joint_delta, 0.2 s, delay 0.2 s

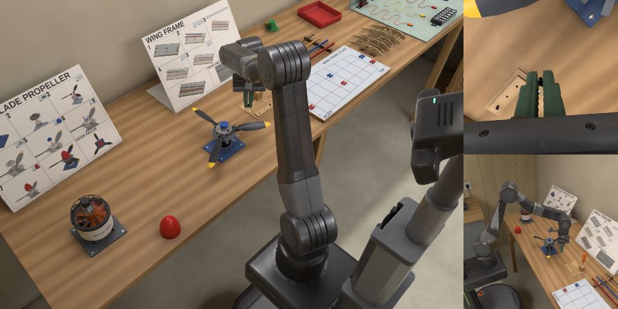R joints 22 37 73 0 69 21, 539 -264 107, 0 0 -100, 68 73 0, 5. Torso joints 412. Base. Camera -211 548 1068, 48 -47 -75, -70 -72 0

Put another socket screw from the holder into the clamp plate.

R413435547503522942495 B500500500
